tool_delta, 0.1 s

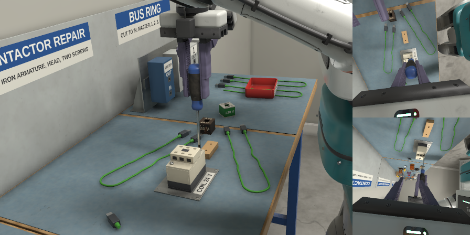R 25 219 904, -40 43 -81, 90 0 -44, 55. L 23 269 754, -1 100 0, 89 0 -45, 29. Base. Camera 478, -3 40 92, 100 7 0

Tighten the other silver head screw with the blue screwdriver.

R500500500 L500499501500500558471
